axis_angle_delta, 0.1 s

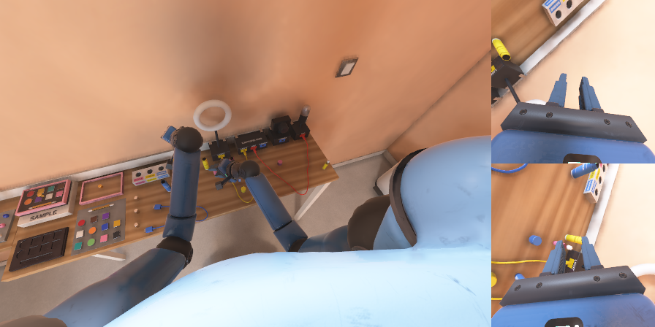R 535 -17 933, 55 53 -65, 47 45 76, 33. L 622 108 1096, 68 35 -65, 36 61 71, 27. Base. Camera 96 -21 1656, 51 -16 -85, -30 -95 0

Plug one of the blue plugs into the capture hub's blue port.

right position: -0.7 3.4 -1.0; rotation: 0.66 0.65 -0.38 10.4
left position: 0.0 0.0 0.0
base: 0.0 0.0 0.0
